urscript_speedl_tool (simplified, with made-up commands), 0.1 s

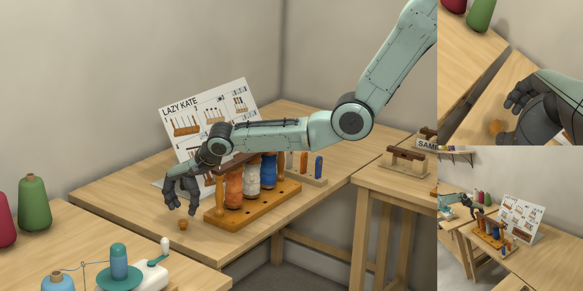R -93 941 1769, 1 100 0, -77 0 64, 44, tips 19 25 149, 31 88 150, 8 87 150, -13 48 80. Base. Camera 1013, 0 39 92, 100 -1 0

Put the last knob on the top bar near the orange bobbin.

speedl(in_tool([0.002, -0.003, 0.021, 0.01, 0.00, -0.06]), a=5)
rq_move(158)
set_thumb([0.000, 0.000, 0.000])
set_index([0.000, 0.000, 0.000])
set_middle([0.000, 0.000, 0.000])
set_ring([0.000, 0.000, 0.000])
set_base([0.000, 0.000, 0.00])
